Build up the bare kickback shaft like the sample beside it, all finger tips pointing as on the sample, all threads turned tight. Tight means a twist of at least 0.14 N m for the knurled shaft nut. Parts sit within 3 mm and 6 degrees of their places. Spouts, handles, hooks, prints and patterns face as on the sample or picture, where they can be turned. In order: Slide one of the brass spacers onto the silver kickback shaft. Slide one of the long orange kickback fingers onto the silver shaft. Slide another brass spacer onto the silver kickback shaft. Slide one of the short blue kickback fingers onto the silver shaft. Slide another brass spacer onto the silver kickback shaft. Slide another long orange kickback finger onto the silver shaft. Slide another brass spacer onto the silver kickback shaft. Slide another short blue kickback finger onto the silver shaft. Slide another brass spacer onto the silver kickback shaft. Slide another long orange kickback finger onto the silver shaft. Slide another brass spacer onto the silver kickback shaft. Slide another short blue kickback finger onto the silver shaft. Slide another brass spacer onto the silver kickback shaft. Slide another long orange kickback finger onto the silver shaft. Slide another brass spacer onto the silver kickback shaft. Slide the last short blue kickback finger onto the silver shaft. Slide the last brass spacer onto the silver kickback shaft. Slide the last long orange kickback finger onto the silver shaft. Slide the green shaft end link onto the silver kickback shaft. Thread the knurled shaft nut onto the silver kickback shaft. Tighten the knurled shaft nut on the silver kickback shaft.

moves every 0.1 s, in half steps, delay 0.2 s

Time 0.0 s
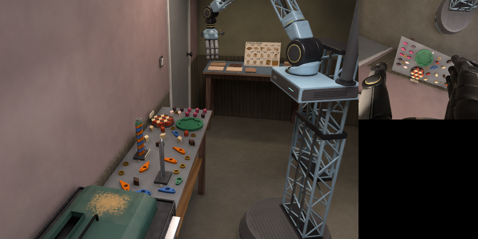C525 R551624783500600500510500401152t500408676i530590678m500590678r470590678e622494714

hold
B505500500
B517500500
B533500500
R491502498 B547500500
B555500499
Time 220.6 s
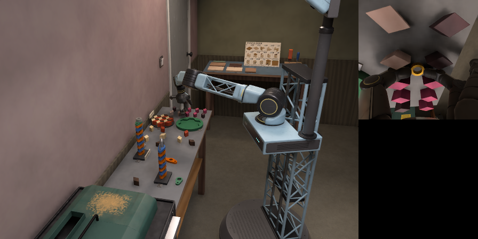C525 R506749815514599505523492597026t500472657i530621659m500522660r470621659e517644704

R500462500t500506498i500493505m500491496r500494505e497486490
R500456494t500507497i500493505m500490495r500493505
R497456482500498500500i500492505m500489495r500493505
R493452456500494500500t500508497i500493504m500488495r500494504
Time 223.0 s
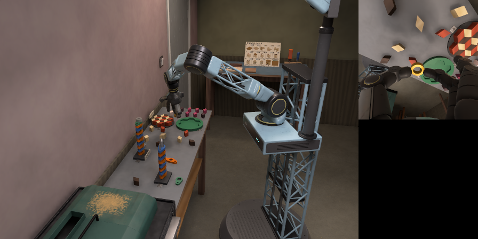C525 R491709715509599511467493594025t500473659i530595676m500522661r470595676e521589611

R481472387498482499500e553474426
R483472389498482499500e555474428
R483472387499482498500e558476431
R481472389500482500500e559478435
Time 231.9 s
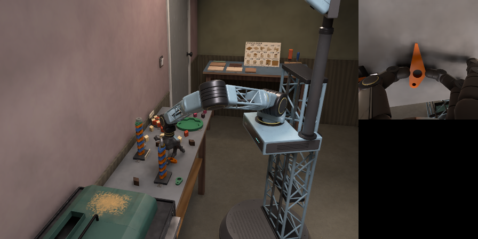C525 R482749641502600503544496590031t500470657i530617663m500525659r470614666e534615560

R491402482498536499500i500492505r500498501e535454491
R491394480498542499500i500492505r500497502e539452490
R490390476498544499500i500492505r500496502e540456487
R491390473496544499500i500492505r500496502e542460487
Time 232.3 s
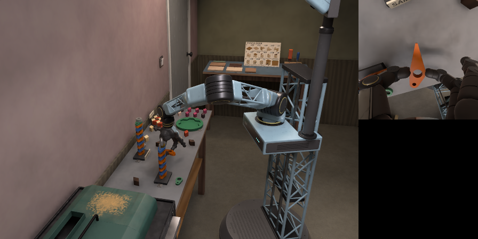C525 R481732638504600501562497579031t500470657i530607670m500525659r470609670e539608557

R491392467496542499500i500492504r500497502
R493396465498540499500i500495502r500495502
R493396458498538501500e547468482
R494402452498538501500i500498501r500497501
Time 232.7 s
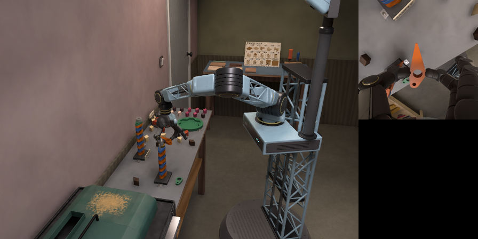C525 R479710632504600498583498556031t500470657i530597675m500525659r470604672e548600555

R494410444498536501500r500495502
R493424442500534500500
R493442448500526500500e534500479
R494464460500520500500
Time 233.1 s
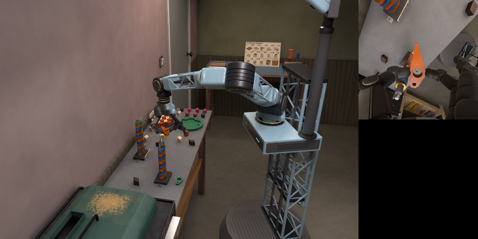C525 R478690622503600497595499532031t500470657i530595676m500525659r470598675e559593550

R497482480
R498492494
hold
hold
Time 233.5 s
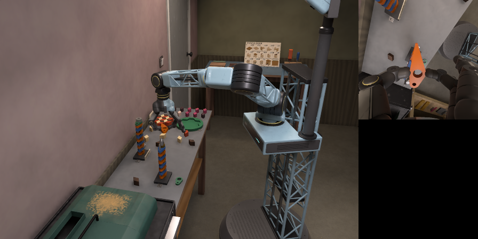C525 R477684615502600497598499520031t500470657i530595677m500525659r470596676e565594547

R494492479500510500500
R490486453504520499500
R485492434506526498500
R482506432508528500500e518546460
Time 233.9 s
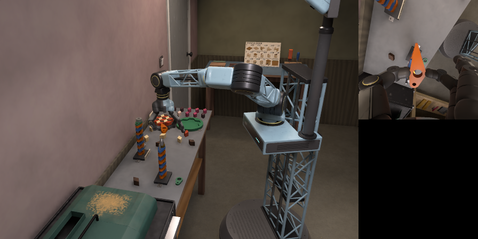C525 R475682611502600498599498513031t500470657i530595677m500525659r470596676e566595545

R487518450506522500500e510544466
R492522469502512499500e503530481
R497524488500504500500
R498524501
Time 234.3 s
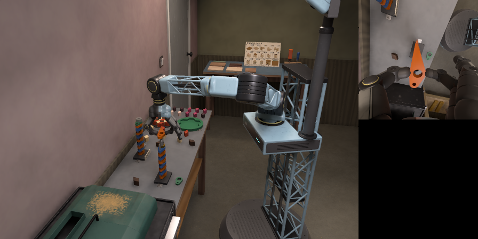C525 R473685600503600502600497498031t500470657i530594677m500525659r470596676e569602539

R500522500
R500522500
R501524502
R501526502
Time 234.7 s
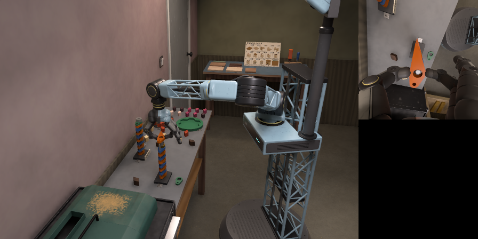C525 R473690599503600502600497498031t500470657i530594677m500525659r470596676e568605538

R502528499
R500528500
R500518500e497516495
hold
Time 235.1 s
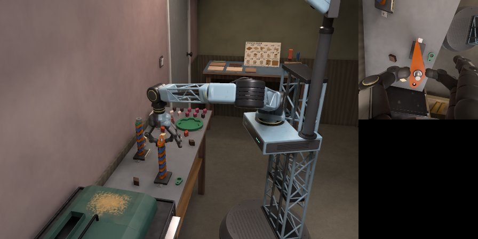C525 R473696599503600502600497498031t500471657i530594677m500525659r470596676e567607537

hold
hold
R500500500t500513494m500479490
Rt500505498m500492497
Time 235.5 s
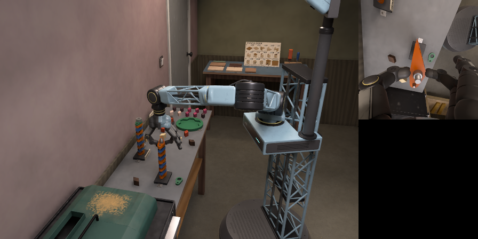C525 R473697599503600502600497498031t500471657i530594677m500525659r470596676e566609537

Rt500499500m500499500
Rm500499500
Rt500499500m500499500
Rm500500499
Rt500497500m500502500
Rt500494501i500510495m500508500r500510495
Rt500493501i500517491m500509500r500517491
Rt500496500i500517490m500506500r500517490
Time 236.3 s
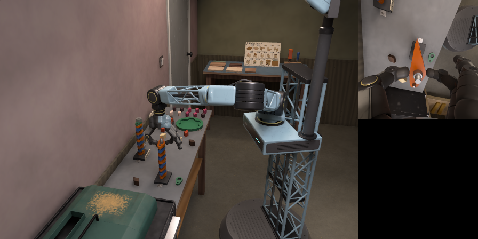C525 R473697599503600502600497498038t500467658i530595676m500528660r470596676e567609537

Rt500500499i500516489m500501500r500516489
Ri500514490r500513490
R501498504t500501500i500511492
R505488519498492501500i500506495r500505496
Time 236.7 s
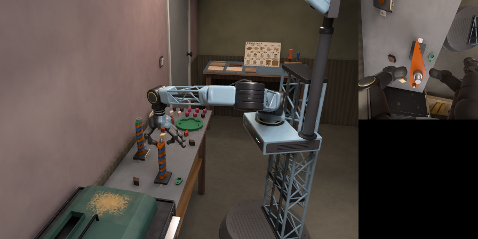C525 R473698599503600502600497498048t500463658i530618662m500535660r470619662e567609537

R510476539497480503500r500503498
R524464560493464506500i500501499
R539464568493452506500i500503497e506430538
R556478562491440504500r500501499e512428538
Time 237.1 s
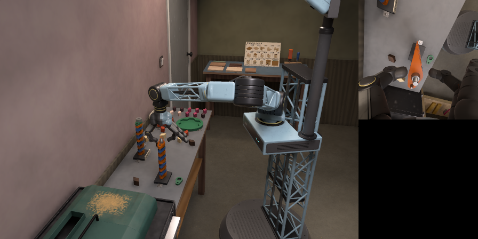C525 R474694604501600500600499507048t500463658i530622659m500534660r470624657e566605538

R563498550492432502500
R568518530492428500500r500502498
R566530514494424500500e517446533
R561542496494422500500e515458525
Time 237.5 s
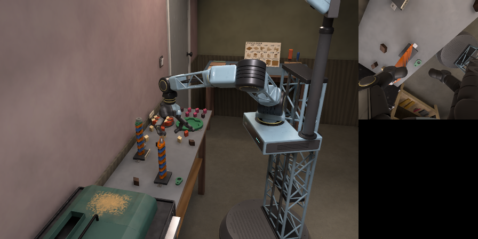C525 R485691616499600493587504549048t500463658i530622659m500534660r470623658e568590547

R556548483496422499500e513468519
R551550474495422497500e510476516
R548552469495422497500e507484513
R545554467497422495500e504488509
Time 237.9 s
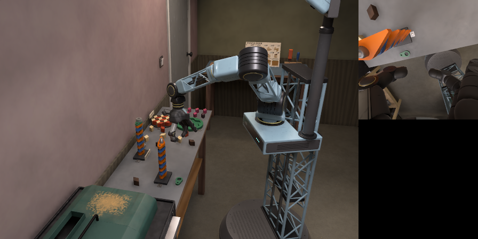C525 R498700615505599489548507588048t500463658i530622659m500534660r470623659e572580553

R543554468497422495500e502494506
R543554466497422495500e502500499
R545556466498422492500e502504493
R543558466500424492500e503510489
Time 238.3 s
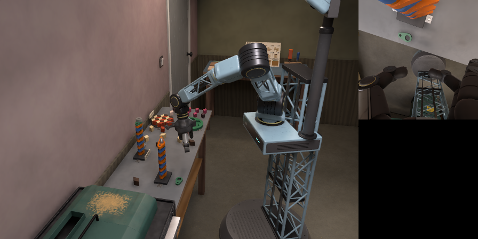C525 R507711608513599491493510599048t500463658i530622659m500534660r470623659e573577555

R539558467500424492500e504514484
R538558465500424492500e508520477
R538558463502422491500e513524472
R538560463504424493500e520526466
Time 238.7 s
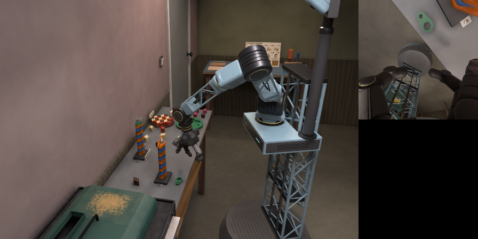C525 R517725600522597502437513577048t500463658i530622659m500534660r470623659e574580552

R536560464505428495500e524528465
R530556472505440495500
R524552479503456497500
R513540488501474498500
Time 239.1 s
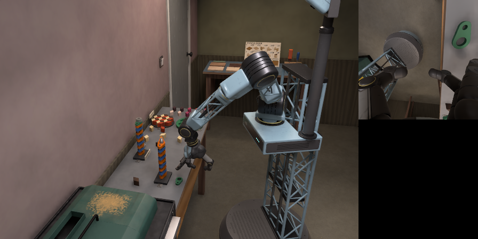C525 R524736594523596515410515540048t500463658i530622659m500534660r470623659e577584546

R507528494500488500500
R502516499
Ri500502498
Ri500501499
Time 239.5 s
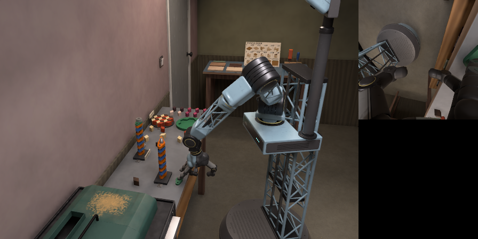C525 R526743592521596520404516524048t500463658i530623658m500534660r470623659e578589543

R498500501i500502498
R498500499
R494500485
R488500468i500503497
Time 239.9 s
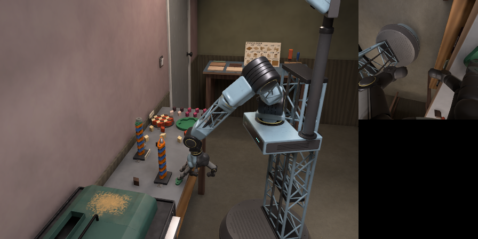C525 R526744592520596520404515525048t500463658i530623658m500534660r470623659e578589543

R483500453501500498500e515520479
R482500449i500503496e517522477
R484502448i500503496e517520479
R484502448i500503496
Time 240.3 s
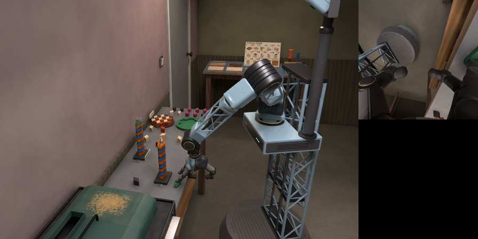C525 R524744585521596521404515525048t500463658i530624658m500534660r470623659e579590541

R484502448i500504495
R485500450i500504495
R488500462i500504494
R491500473i500504494
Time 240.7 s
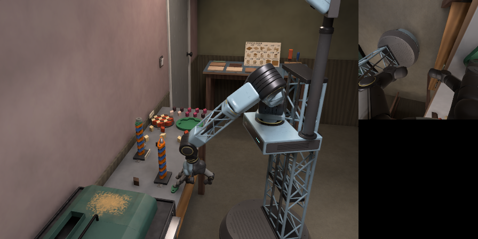C525 R520744574521596521404515525048t500463658i530623658m500534660r470623659e582594537

R495488487i500500499
R497474495i500500498
R500464500i500504496e514480507
R500464500i500503497e516482506
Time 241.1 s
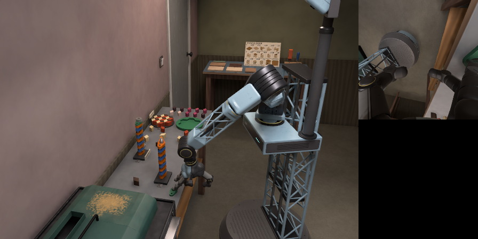C525 R518741569521596521404516525048t500463658i530620661m500534660r470623659e584594537

R500476500i500503497
hold
Ri500503497
Ri500503497
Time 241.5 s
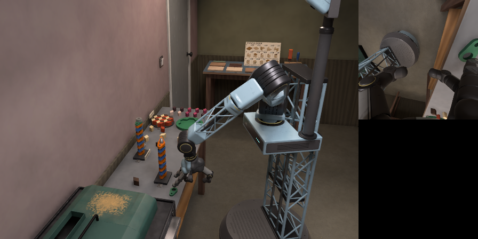C525 R519736569521596520404516525048t500463658i530619662m500534660r470623659e586591538

R498500501i500503498
R485504500497498503500
R466510496494496508500i500505496
R443516496489494513500i500505495
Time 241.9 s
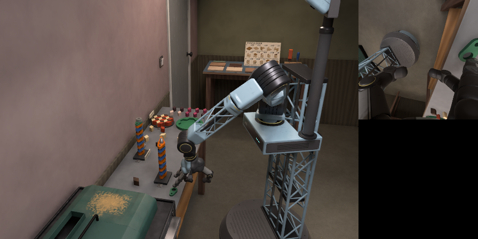C525 R518736569521596520404516525048t500463658i530618663m500534660r470623659e586591538

R427520496486492516500i500504496e457502516
R413524498484494519500i500504497e447504520
R409526499483494521500i500503497e439502528
R417526505482498519500i500503497e439498535
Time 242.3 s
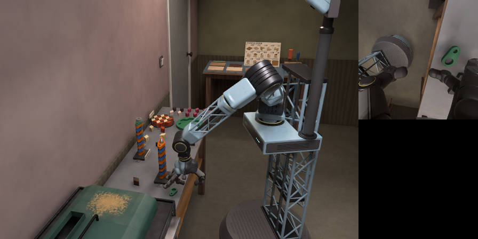C525 R506740568512598513402509519048t500463658i530621661m500534660r470623659e580591540

R433524511486500516500e443498534
R453524510489502513500e455502526
R470526506e467506515
R486526504497502505500e477510508
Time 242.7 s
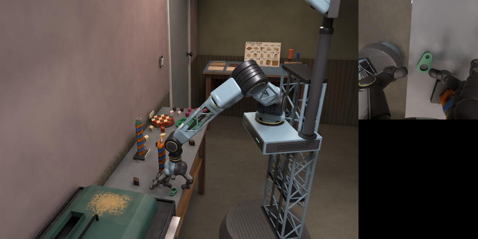C525 R489746569500600503402499518047t500463658i530624657m500534660r470623659e565593547

R494522502e485508504
R499514502e492506502
R500504500e496502501
R500500500
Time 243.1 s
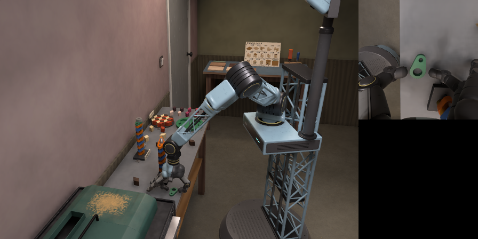C525 R487751569498600502402497519047t500463658i530624657m500534660r470623659e562594548

hold
Rt500501500m500499500r500502498
R500502500t500504500m500495500
hold
Rm500495500
Rt500505500m500495500
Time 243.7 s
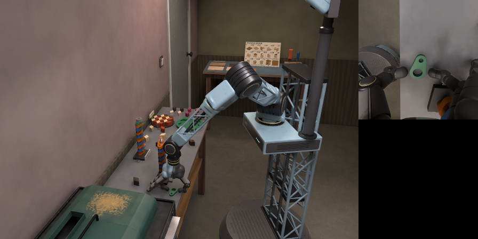C525 R487751569498600501402497519043t500465657i530624657m500532660r470622659e562595548

Rt500506500m500495500
Rm500495500
Rt500501499m500496498
Rt500507497i500495504m500485493r500499500
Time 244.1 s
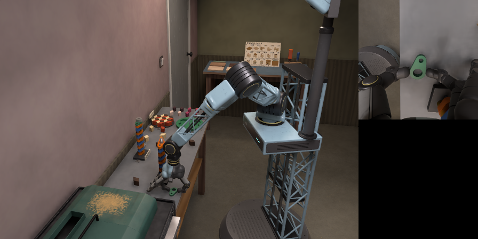C525 R487751569498600501402497519035t500469658i530624657m500527660r470622660e562595548

Rt500514494i500493506m500476487r500496503
R500502500t500516493i500492506m500474486r500493505
Rt500518492i500492506m500473486r500494504
R500500500i500492506r500495504
